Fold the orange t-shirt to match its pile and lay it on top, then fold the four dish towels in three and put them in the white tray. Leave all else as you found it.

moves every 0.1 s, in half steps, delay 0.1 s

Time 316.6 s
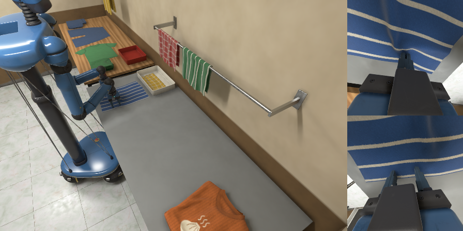C545 R376786569502600501588498548050e334742502 L349786618502600502414503450001e271741598

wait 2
R502500500
R502502500
R500504500
hold
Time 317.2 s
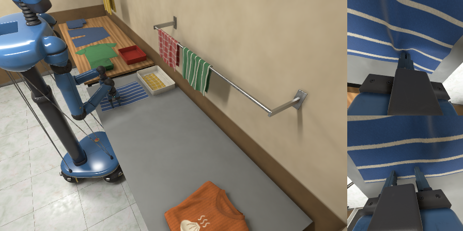C545 R376786569502600501588498548049e334742502 L349786618502600502414503450001e271741598

R500504500
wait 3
R502504500500500500490
R502504500500500500490
R500504500500500500490
R500504502500500500490
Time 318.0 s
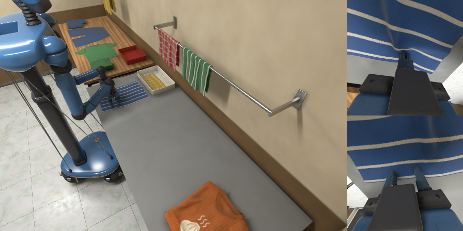C545 R376786569501600500588499548040e334742502 L349786618503600502414503450001e271741598

R500504502500500500490
R500504500500500500490
R500504500500500500490
R502506500500500500490
